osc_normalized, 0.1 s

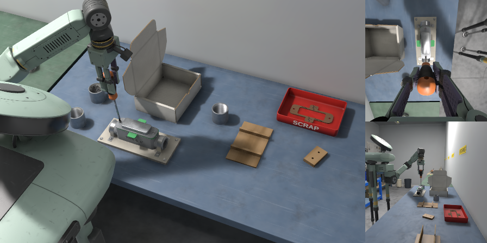R 569 73 240, 0 -1 -100, -100 1 0, 31. Base. Camera -342 -640 1249, 61 32 -72, 43 -90 -5

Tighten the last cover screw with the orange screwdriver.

[0.006, 0.004, 0.000, 0.009, -0.004, -0.347, 1.00, 0.000, 0.000, 0.000]
